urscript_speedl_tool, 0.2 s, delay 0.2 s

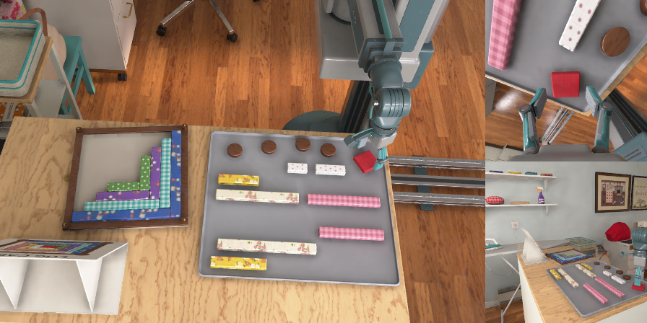R 385 1172 776, 0 100 0, -46 0 89, 69. Camera 1220, 2 84 54, 100 -3 0

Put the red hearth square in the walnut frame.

speedl(in_tool([0.005, -0.001, 0.017, 0.00, 0.00, 0.00]), a=5)
rq_move(73)
